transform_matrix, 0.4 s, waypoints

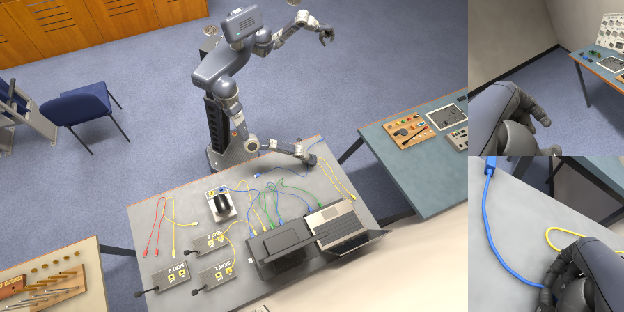R 627 -79 -1, 0 0 -100, 87 50 0, 0, tips 17 39 107, 19 53 107, 6 45 63, -10 43 56, -22 42 51. L 412 471 475, 47 3 -88, -61 -72 -34, 14, tips 15 -27 124, 15 -67 126, 7 -43 74, -10 -40 66, -21 -39 60. Base. Camera 488 -884 1477, -20 38 -90, 88 47 0
right matrix: -0.495 0.869 0.002 0.627 0.869 0.495 0.001 -0.079 0.000 0.002 -1.000 -0.001; gripper: 0.000; thumb: 0.017 0.039 0.107; index: 0.019 0.053 0.107; middle: 0.006 0.045 0.063; ring: -0.010 0.043 0.056; little: -0.022 0.042 0.051
left matrix: 0.643 -0.607 0.467 0.412 -0.695 -0.718 0.025 0.471 0.320 -0.341 -0.884 0.475; gripper: 0.014; thumb: 0.015 -0.027 0.124; index: 0.015 -0.067 0.126; middle: 0.007 -0.043 0.074; ring: -0.010 -0.040 0.066; little: -0.021 -0.039 0.060
base: 0.000 0.000 0.000

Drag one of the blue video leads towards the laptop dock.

right gripper: 0.019; thumb: 0.017 0.024 0.106; index: 0.017 0.070 0.107; middle: 0.006 0.044 0.073; ring: -0.010 0.040 0.066; little: -0.021 0.039 0.059
left matrix: 0.644 -0.607 0.467 0.412 -0.695 -0.718 0.025 0.471 0.320 -0.341 -0.884 0.475; thumb: 0.015 -0.027 0.125; index: 0.015 -0.068 0.126; middle: 0.007 -0.043 0.073; ring: -0.010 -0.041 0.066
